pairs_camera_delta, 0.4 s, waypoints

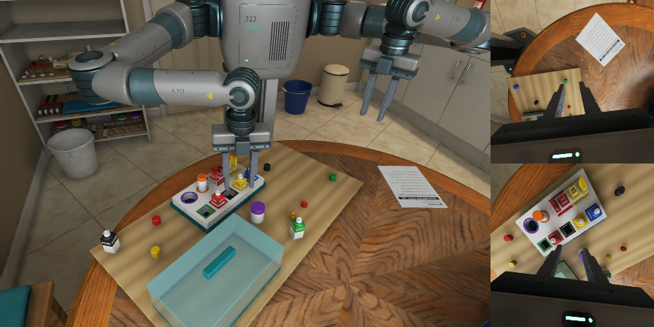R -16 50 757, -3 78 62, 99 -6 13, 52. L 350 -138 803, -3 79 62, 76 42 -50, 36. Camera 1382, 3 -79 -61

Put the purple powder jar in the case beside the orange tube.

R: position x=+51 y=+43 z=+1 rotation rx=-0.5 ry=-1.0 rz=-1.0 | L: position x=+0 y=-1 z=+0
